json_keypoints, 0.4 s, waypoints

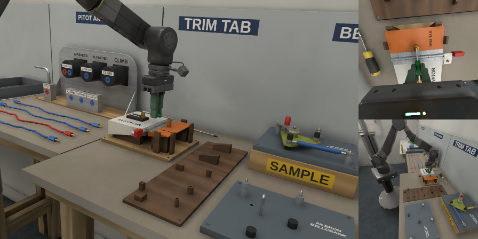R 512 373 102, -2 -2 -100, -49 -87 3, 13. Base. Camera 570 -485 345, 2 96 -29, 100 0 8
{"arm": {"points": [514.1, 375.5, 222.0, 519.8, 386.8, 101.5, 503.8, 358.4, 102.5]}, "base": [0.0, 0.0, 0.000]}

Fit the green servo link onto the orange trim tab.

{"arm": {"points": [514.3, 375.9, 218.8, 524.7, 395.5, 98.1, 499.3, 350.6, 99.7]}, "base": [-0.1, -0.1, 0.000]}
